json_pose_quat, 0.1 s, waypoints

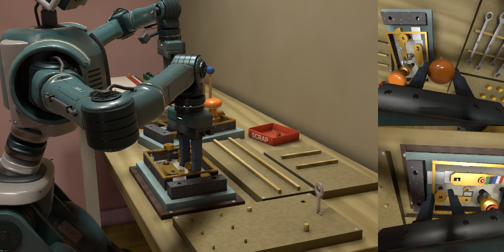R 333 -262 56, 0 0 -100, -45 90 0, 31. L 340 232 148, 0 0 -100, -20 98 0, 51. Base. Camera 201 -1373 460, 11 96 -27, 99 -13 -3
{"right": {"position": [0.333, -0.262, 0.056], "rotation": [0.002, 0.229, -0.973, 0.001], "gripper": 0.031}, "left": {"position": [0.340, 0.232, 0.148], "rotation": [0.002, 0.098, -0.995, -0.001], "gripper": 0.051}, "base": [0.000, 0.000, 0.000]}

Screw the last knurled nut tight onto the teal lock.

{"right": {"rotation": [0.002, 0.361, -0.933, 0.001], "gripper": 0.013}, "left": {"position": [0.340, 0.231, 0.149], "rotation": [0.002, 0.094, -0.996, -0.001], "gripper": 0.041}}
